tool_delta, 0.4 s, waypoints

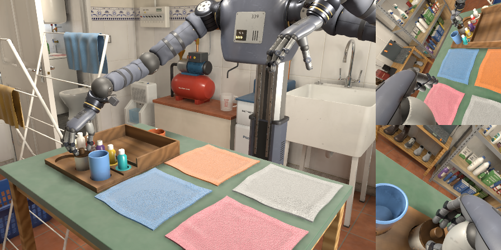R -362 419 1004, 0 100 0, -72 0 -70, 31, tips 16 24 124, 22 70 126, 4 70 125, -13 70 121, -28 71 110. L 279 125 884, 0 100 0, 98 0 17, 96, tips 15 12 123, 21 -106 124, 4 -106 125, -13 -107 122, -28 -104 102. Base. Camera 507, 0 32 95, 100 1 0

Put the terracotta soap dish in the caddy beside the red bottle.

R500500493500500500519t500486500i499513500m500513500r500512500l501514500 L500500500 B500500500
